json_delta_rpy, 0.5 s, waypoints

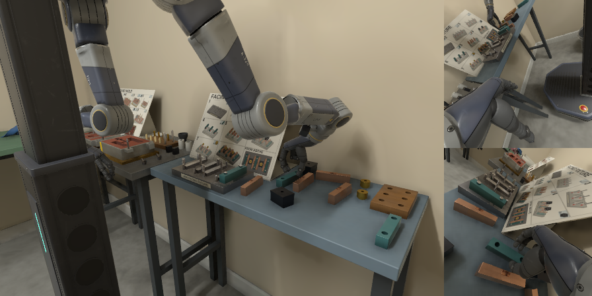R 495 -224 861, 0 4 -100, 11 99 4, 31, tips 15 24 124, 24 70 125, 7 70 125, -10 40 66, -21 39 59. L 53 321 837, 0 0 -100, -70 71 0, 96, tips 15 12 123, 21 -106 124, 4 -106 125, -13 -107 122, -28 -104 102. Base. Camera -251 -640 1203, 68 67 -30, 69 -72 -4

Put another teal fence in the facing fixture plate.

{"right": {"position": {"x": 0.3, "y": 1.6, "z": -14.9}, "rotation": {"roll": 0.3, "pitch": -0.5, "yaw": 0.1}, "thumb": {"thumb_x": -0.1, "thumb_y": 0.1, "thumb_z": 0.0}, "middle": {"middle_x": 0.0, "middle_y": 0.1, "middle_z": 0.0}, "ring": {"ring_x": 0.0, "ring_y": 0.0, "ring_z": 0.2}, "little": {"little_x": 0.4, "little_y": -0.1, "little_z": -0.8}}, "left": {"position": {"x": 0.0, "y": 0.4, "z": -0.2}}, "base": {"forward": -0.5, "left": -0.1, "turn_left": 0.0}}
